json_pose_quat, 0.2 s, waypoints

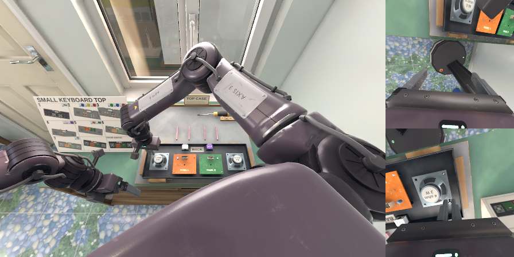R 491 -18 69, -1 0 -100, 59 81 0, 7. L 329 125 175, -26 -25 -93, -46 -82 35, 110. Base. Head -30 55. Camera 119 -35 726, 49 -29 -82, -50 -87 0
{"right": {"position": [0.491, -0.018, 0.069], "rotation": [0.003, -0.312, -0.950, 0.001], "gripper": 0.007}, "left": {"position": [0.329, 0.125, 0.175], "rotation": [0.159, 0.949, -0.256, -0.092], "gripper": 0.110}, "base": [0.000, 0.000, 0.000], "head": [-0.524, 0.960]}

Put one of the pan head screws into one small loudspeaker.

{"right": {"position": [0.491, -0.018, 0.067], "rotation": [0.002, -0.315, -0.949, -0.001], "gripper": 0.000}, "left": {"position": [0.329, 0.124, 0.174], "rotation": [0.158, 0.949, -0.256, -0.092]}}
